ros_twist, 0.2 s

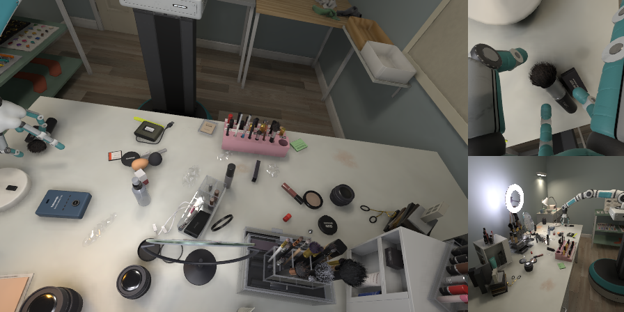R 725 -249 62, -6 -4 -100, -98 -19 6, 86, tips 0 -51 147, 111 -36 131, 30 41 146, -30 41 147, -113 -37 129. Base. Camera 1131 347 661, -60 8 -80, -5 99 14

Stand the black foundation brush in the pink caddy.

twist: {linear: {x: 0.004, y: -0.009, z: -0.003}, angular: {x: -0.02, y: -0.01, z: -0.03}}
gripper: {position: 0.086}
thumb: {thumb_x: 0.000, thumb_y: 0.000, thumb_z: 0.000}
index: {index_x: 0.000, index_y: 0.000, index_z: 0.000}
middle: {middle_x: 0.000, middle_y: 0.000, middle_z: 0.000}
ring: {ring_x: 0.000, ring_y: 0.000, ring_z: 0.000}
little: {little_x: 0.000, little_y: 0.000, little_z: 0.000}
cmd_vel: {linear: {x: 0.000, y: 0.000}, angular: {z: 0.00}}
